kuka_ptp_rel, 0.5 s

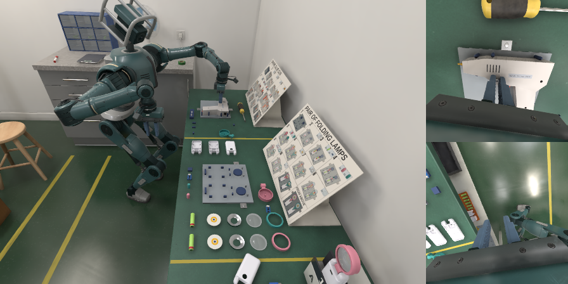R joints 122 90 -104 119 -81 105 109, 330 -409 120, 0 1 -100, -98 -19 -1, 29. L joints 100 26 -101 80 100 -85 -120, 528 117 56, 0 0 -100, 11 -99 0, 8. Torso joints 264. Base. Camera 761 -1130 695, -17 78 -61, 97 24 4

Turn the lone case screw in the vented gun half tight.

R: PTP_REL {A1 -0.07, A2 0.05, A3 -0.06, A4 0.05, A5 -0.08, A6 -0.11, A7 -0.01}
L: PTP_REL {A1 -1.02, A2 0.19, A3 1.45, A4 -0.22, A5 -0.83, A6 -0.79, A7 -42.33}
L: GRIP(0.0)
